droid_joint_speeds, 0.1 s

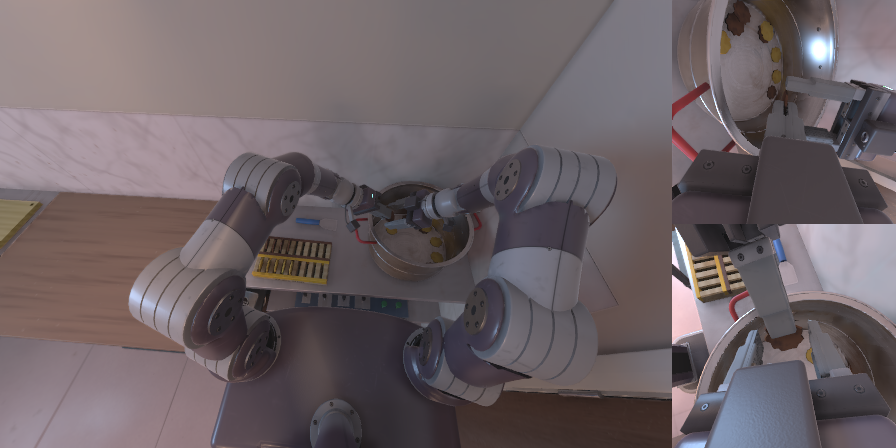R joints 14 8 46 96 66 47 -151, 447 -129 1018, 25 63 -74, 97 -17 18, 56. L joints -19 8 62 70 80 46 -56, 448 -108 1025, 10 -78 -62, -25 -62 74, 4. Torso joints 749. Base. Camera 13 5 1612, 55 5 -83, 9 -100 0

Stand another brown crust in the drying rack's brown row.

[-0.08, 0.05, -0.01, -0.05, -0.05, -0.18, 0.06, 0.37, 0.07, -0.11, -0.06, 0.13, -0.19, -0.01, 0.12, 1.00, 0.000, 0.000, 0.000, 0.00]
